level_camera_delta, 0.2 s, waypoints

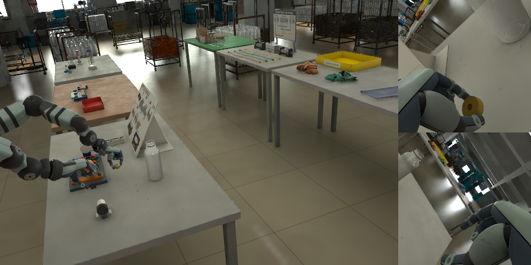R -410 563 987, 42 88 21, 71 -46 54, 28, tips 12 11 104, 13 67 105, 6 36 62, -8 34 55. L -448 729 1391, 1 100 0, -68 1 -74, 14, tips 13 -21 104, 13 -57 105, 6 -37 53, -8 -34 48. Base. Camera 794, -4 40 92, 100 10 0

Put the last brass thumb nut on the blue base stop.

R500499500499500501501t500499500i500500500m500500500r500500499 L459422524500500500486t502485496i502514496m500500500r500499499 B500500499
